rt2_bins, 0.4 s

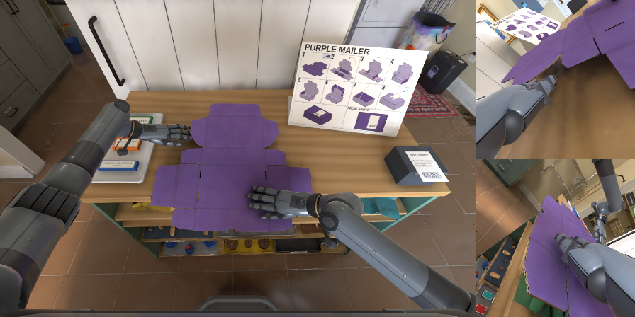R 421 -129 804, 34 15 -93, 19 96 23, 29, tips 58 103 74, 33 144 95, 6 154 100, -22 144 97. L 663 265 826, 13 -16 -98, -35 92 -19, 27, tips 58 -103 74, 33 -144 96, 6 -150 106, -22 -144 97. Base. Head 0 53. Camera 124 0 1465, 61 0 -79, 0 -100 0

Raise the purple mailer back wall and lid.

0 127 128 129 128 135 127 183 128 128 128 128 127 129 128 129 128 128 128 128 131 73 127 128 128 114 183 128 128 128 128 128 128 128 128 128 128 128 128 128 128 128 128 128
